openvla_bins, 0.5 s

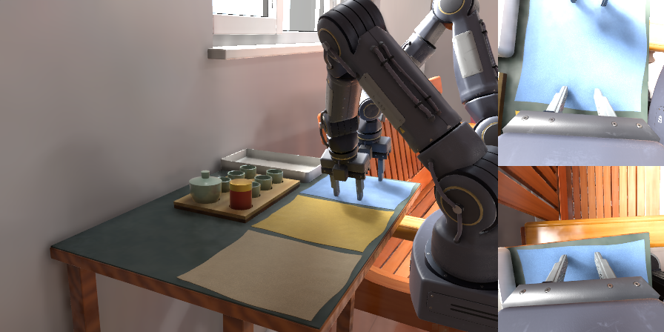R 353 25 1403, 15 84 51, 86 14 -49, 52. L 256 69 1240, 20 78 59, 87 14 -48, 51. Base. Camera 411, 0 -96 -27

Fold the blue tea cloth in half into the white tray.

128 128 128 128 128 128 111 128 128 127 127 128 127 106 128 128 128
